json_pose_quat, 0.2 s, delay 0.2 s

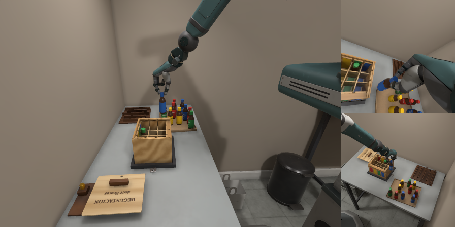R 382 538 1038, 0 0 -100, 53 85 0, 6, tips 15 31 124, 16 61 125, 6 43 68. Base. Camera -320 537 1254, 91 -5 -42, -6 -100 -1
{"arm": {"position": [0.382, 0.538, 1.038], "rotation": [0.000, 0.278, 0.961, -0.002], "gripper": 0.006, "thumb": [0.015, 0.031, 0.124], "index": [0.016, 0.061, 0.125], "middle": [0.006, 0.043, 0.068]}, "base": [0.000, 0.000, 0.000]}

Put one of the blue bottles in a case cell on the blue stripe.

{"arm": {"position": [0.329, 0.608, 1.042], "rotation": [0.001, 0.219, 0.976, 0.001], "gripper": 0.000, "thumb": [0.015, 0.035, 0.123], "index": [0.016, 0.057, 0.124]}}
